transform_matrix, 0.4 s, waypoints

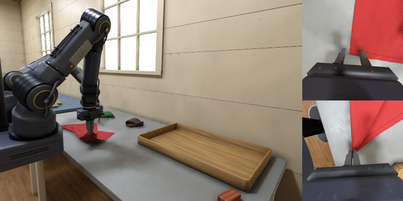R 311 -98 887, 0 0 -100, 100 1 0, 3. L 530 256 821, -1 0 -100, -91 41 1, 43. Base. Camera -101 -921 1208, 71 68 -17, 70 -72 3
right matrix: -0.006 1.000 -0.003 0.311 1.000 0.006 0.001 -0.098 0.001 -0.003 -1.000 0.887; gripper: 0.003
left matrix: -0.412 -0.911 -0.007 0.530 -0.911 0.412 -0.003 0.256 0.005 0.006 -1.000 0.821; gripper: 0.043
base: 0.000 0.000 0.000

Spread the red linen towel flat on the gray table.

right matrix: -0.005 1.000 -0.003 0.311 1.000 0.005 0.002 -0.098 0.002 -0.003 -1.000 0.888; gripper: 0.000
left matrix: -0.411 -0.912 -0.012 0.526 -0.912 0.411 0.001 0.259 0.004 0.011 -1.000 0.811; gripper: 0.014
